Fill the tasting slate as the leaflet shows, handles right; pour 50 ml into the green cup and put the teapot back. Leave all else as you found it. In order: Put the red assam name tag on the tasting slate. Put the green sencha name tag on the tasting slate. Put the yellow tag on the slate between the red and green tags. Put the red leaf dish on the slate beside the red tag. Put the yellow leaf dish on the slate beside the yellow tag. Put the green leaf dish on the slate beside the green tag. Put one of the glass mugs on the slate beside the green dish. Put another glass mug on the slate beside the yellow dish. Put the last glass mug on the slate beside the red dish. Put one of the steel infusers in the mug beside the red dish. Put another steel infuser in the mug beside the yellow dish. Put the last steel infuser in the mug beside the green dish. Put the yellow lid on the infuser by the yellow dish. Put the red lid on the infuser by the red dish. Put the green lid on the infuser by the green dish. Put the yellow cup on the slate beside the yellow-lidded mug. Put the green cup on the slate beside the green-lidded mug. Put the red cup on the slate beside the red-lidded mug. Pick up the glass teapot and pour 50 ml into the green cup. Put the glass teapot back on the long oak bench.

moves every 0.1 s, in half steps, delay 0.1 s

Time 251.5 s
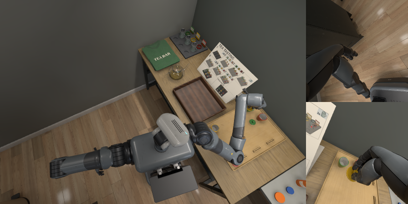C565 R652735352500600501597499526006t516534624i524557625m506556625r486543557e605732269 L381829250553585500563460566096t517513622i529394623m506393625r482393621e371693248

hold
R499498502499500502500
hold
hold
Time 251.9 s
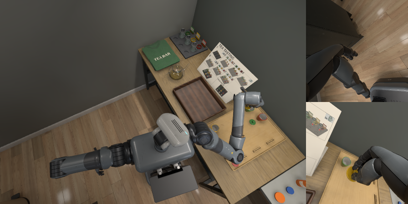C565 R650734353499600501596500527006t516534624i524557625m506556625r486543557e605732270 L381829250553585500563460566096t517513622i529394623m506393625r482393621e371693248

Rt503517494 B502500501
B509500504
B518500508
B528500512
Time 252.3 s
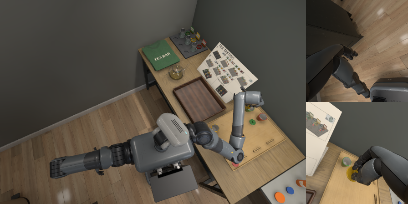C565 R650734355499600501596501527006t517534623i524558625m506556625r486543557e604732274 L381829251553585501563460567096t517513622i529394623m506393625r482393621e370693250

B537501516
B546501520
B553501522
R498500503 B559501522
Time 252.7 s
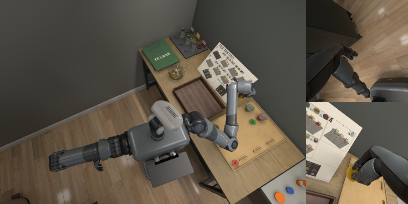C565 R639734379499600501595501532006t517534623i524558625m506556625r486543557e597732298 L376829262553585503559460570096t517513622i529394623m506393625r482393621e365693261

B563501525
R497500503 B567502527
B569502528
B570502528
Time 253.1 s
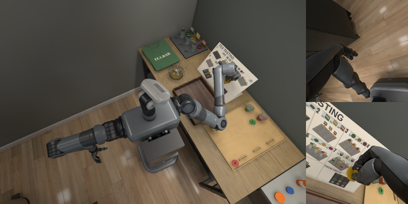C565 R620734416499600501592501539006t517534623i524558625m506556625r486543557e585732332 L368829278552585507554460574096t517513622i529394623m506393625r482393621e356693277

B569502526
B567502526
B563502525
B558501522
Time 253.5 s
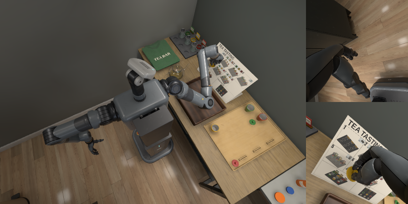C565 R597734453499600501588501547006t517534623i524558625m506556625r486543557e570732366 L357829295552585511548460578096t517513622i529394623m506393625r482393621e346693292

B552501520
B545501517
B537501515
B528501510
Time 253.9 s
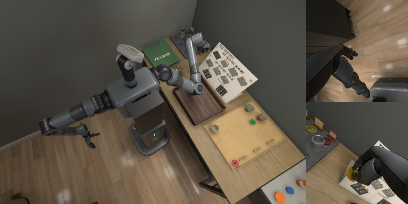C565 R579734479499600500585501552006t517534623i524558625m506556625r486543557e557732388 L348829307551585514543460581096t517513622i529394623m506393625r482393621e338693302

R503498495 B518500506
B508500502
hold
R503500495
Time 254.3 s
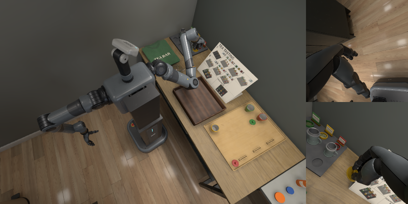C565 R573734486499600500585501553006t517534623i524558625m506556625r486543557e554732393 L345829311551585515542460582096t517513622i529394623m506393625r482393621e336693305

hold
hold
hold
hold
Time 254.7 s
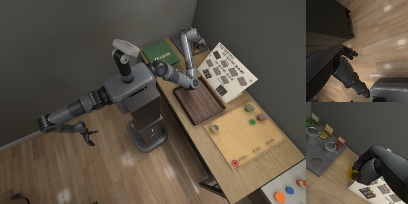C565 R574734486499600501585501553006t517534623i524558625m506556625r486543557e554732393 L345829310551585515542460582096t517513622i529394623m506393625r482393621e336693305

hold
R500502516
R496504534500498500500
R493508556500494500500
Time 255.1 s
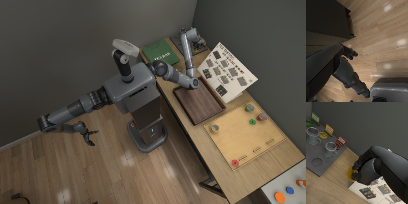C565 R573734488499600501585501553006t517534623i524558625m506556625r486543557e555731396 L345829310551585516542460582096t517513622i529394623m506393625r482393621e336693305

R493510575501494502500
R492512590501492502500t503516495
R490514600503492500500e505478570
R489514603503492500500e501474573
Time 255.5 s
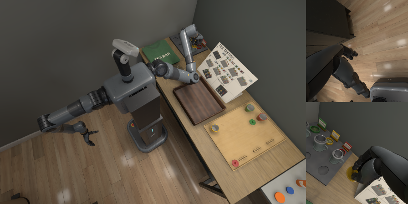C565 R572736505498600501582502558006t517534624i524558625m506556625r486543557e556728410 L345829310551585515542460582096t517513622i529394623m506393625r482393621e336693305

R489512603503492500500e496474575
R489512603503492500500e491474576
R488514604503492500500
R488516604503490500500
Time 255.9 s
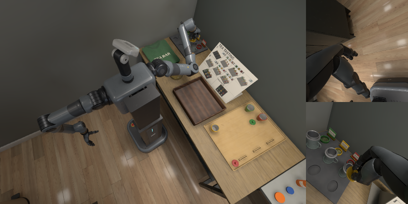C565 R569739527497600501578502562006t517534624i524557625m506556625r486543557e554722427 L345829310551585515542460582096t517513622i529394623m506393625r482393621e336693305

R488514601504490499500
R490518590504492499500
R491522576503494500500
R494532553503496500500
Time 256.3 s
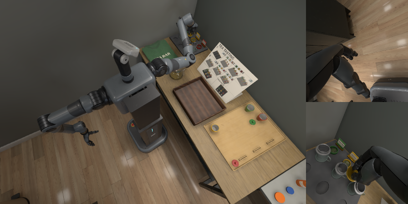C565 R567743547497600502574501567006t517534624i524557625m506556625r486543557e547717442 L345829310551585515542460582096t517513622i529394623m506393625r482393621e336693305

R496538531
R497542512502498499500
R500534503
R500518500
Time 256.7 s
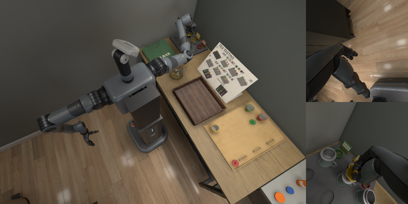C565 R566750553497600502573501568006t517534624i524557625m506556625r486543557e544718445 L345829310551585515542460582096t517513622i529394623m506393625r482393621e336693305

hold
hold
R500500500
hold
R504506499504500499500
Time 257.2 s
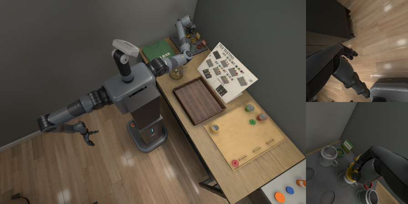C565 R566752554497600503573500568006t517534624i524557625m506556625r486543557e544719445 L345829310551585515542460582096t517513622i529394623m506393625r482393621e336693305

R507510499506500498500
R509514498506500498500
R504512499
R502512499
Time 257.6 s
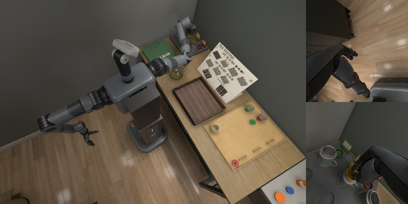C565 R568754554498600506573497568006t517534624i524557625m506556625r486543557e545721443 L345829310551585515542460582096t517513622i529394623m506393625r482393621e336693305

R500512500e502498499
hold
hold
hold
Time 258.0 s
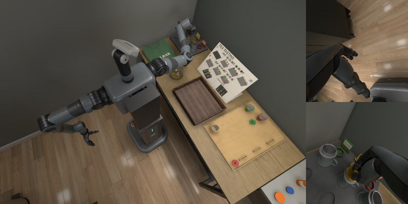C565 R568756554498600506573497568006t517534624i524557625m506556625r486543557e545720443 L345829310551585515542460582096t517513622i529394623m506393625r482393621e336693305

hold
Ri499488495m500494497
R502502499
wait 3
Rt501508498i500494498m500497499
Rt500499500i500499500m500499500
Ri500501500m500501500
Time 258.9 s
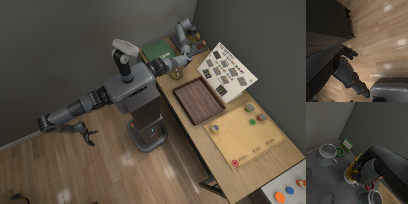C565 R568756553498600506573497568008t517532624i524558625m506556625r486543557e545720442 L345829310551585515542460582096t517513622i529394623m506393625r482393621e336693305

Rt500499500i500502500m500502500
Rt500499500i500502500m500503500
R500498500t500498500i500503500m500503500
R500484500t500492500i501509500m500510500r500499504
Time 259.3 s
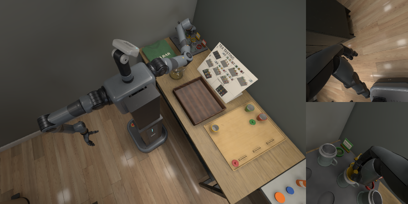C565 R568756553498600506573497568013t517530624i525560625m506559625r486543557e545720442 L345829310551585515542460582096t517513622i529394623m506393625r482393621e336693305

R500464500t500490500i501511500m500512500r500499505
R500444490t500494500r500499505
R497432477r500499505
R495438448r500499504
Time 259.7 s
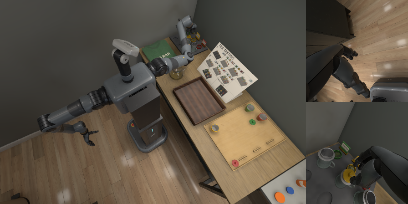C565 R568746551498600507573497568032t517522624i526571625m506571625r487541563e548718441 L345829310551585515542460582096t517513622i529394623m506393625r482393621e336693305

R493448424497500500500r500499504
R492460407
R490466401497498500500
R489470396
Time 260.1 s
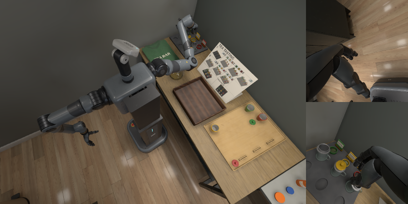C565 R566736533499600506573497569032t517522624i526571625m506571625r487540567e554722426 L345829310551585515542460582096t517513622i529394623m506393625r482393621e336693305

R489470396e517518425
R491470398496500501500
R492472399
R492476409496500501500
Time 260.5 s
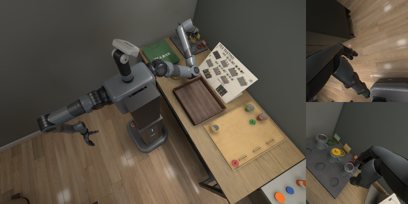C565 R564730510499600505572497569032t517522624i526571625m506571625r487540567e557726410 L345829310551585515542460582096t517513622i529394623m506393625r482393621e336693305

R492478422
R492484442
R496490462
R498496481497498500500
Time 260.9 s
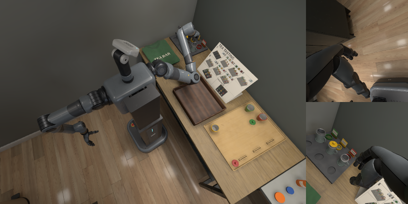C565 R562726497499600504572498569032t517522624i526571625m506571625r487540567e556729402 L345829310551585515542460582096t517513622i529394623m506393625r482393621e336693305

hold
R500502500
hold
B500500499
B499500495
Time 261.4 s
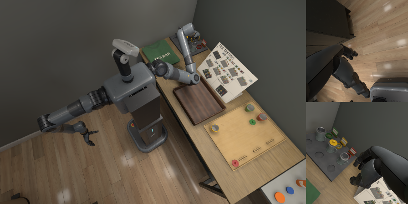C565 R562726497500600504572498570032t517522624i526571625m506571625r487540567e556729402 L345829310551585515542460582096t517513622i529394623m506393625r482393621e336693305

B497500487
B495500477
R503500497 B493500467
R503500497500502500500 L501500502 B490500458
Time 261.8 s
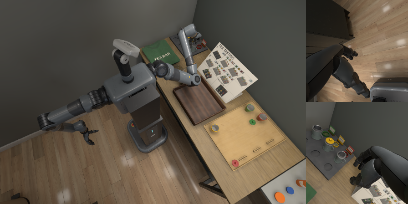C565 R569726491500600503575498566032t517522624i526571625m506571625r487540567e560729394 L344829314551585513545460580096t517513622i529394623m506393625r482393621e334693311

R503500497 B488501451
B487501444
B485501438
L499500501 B483501432
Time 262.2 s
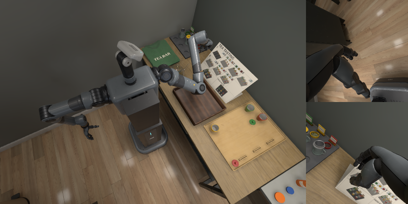C565 R591726467500600503584498554032t517522624i526571625m506571625r487540567e567729372 L342829327553585505557460572096t517513622i529394623m506393625r482393621e331693326

R501500498 B482501427
B482501422
B481502419
B480502417
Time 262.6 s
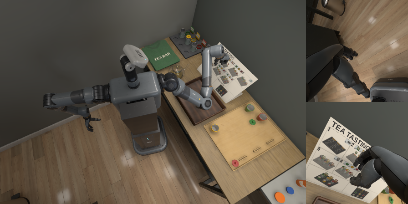C565 R616727428501600503594498534032t517522624i526571625m506571625r487540567e572729339 L342829346553585494571460558096t517513622i529394623m506393625r482393621e331693348

B480502417
R499498497 B480502418
L500500500 B481502419
B481502421
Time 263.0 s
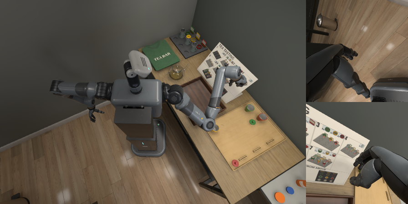C565 R633726378502600503600498509032t517522624i526571625m506571625r487540567e568729303 L347829367549585481583460538096t517513622i529394623m506393625r482393621e337693372

B482502425
B483502430
R500500500 B484501435
R500500502 B485501441
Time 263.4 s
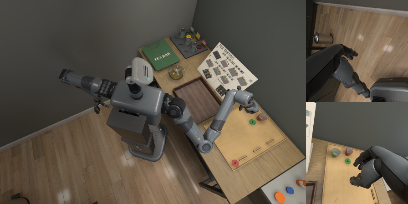C565 R637726331502600502599498487032t517522624i526571625m506571625r487540567e557729274 L356829384544585470590460519096t517513622i529394623m506393625r482393621e347693390

B487501447
L498500500 B490501454
R500500502 B492501463
R501500504 B493501472
